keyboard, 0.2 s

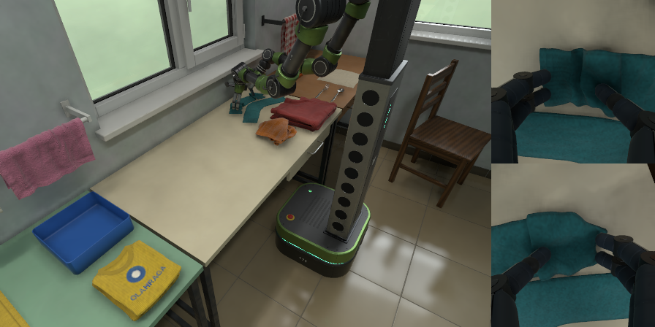R 57 798 1724, -2 98 19, 89 -7 46, 49, tips 0 -34 146, 12 32 147, -12 32 147. L -73 798 1556, -19 98 -4, 18 7 98, 49, tips 0 33 145, 12 -32 147, -12 -32 147. Base. Camera 979, -2 62 78, 100 3 0

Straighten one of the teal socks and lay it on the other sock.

R> a1 s2 k1 z9 thumb 0 -3 0 index 0 3 0 middle 0 4 0 L> d1 r1 w2 l1 z9 thumb 0 4 0 index 0 -4 0 middle 0 -4 0
